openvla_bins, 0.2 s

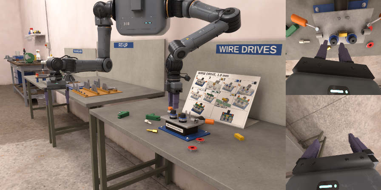R -469 40 1287, 1 99 17, -92 8 -40, 94. L 155 52 1190, 1 98 21, 34 19 -92, 37. Base. Camera 442, -1 -98 -21

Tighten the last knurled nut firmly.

128 128 128 128 128 128 255 128 132 129 128 128 128 101 128 128 128
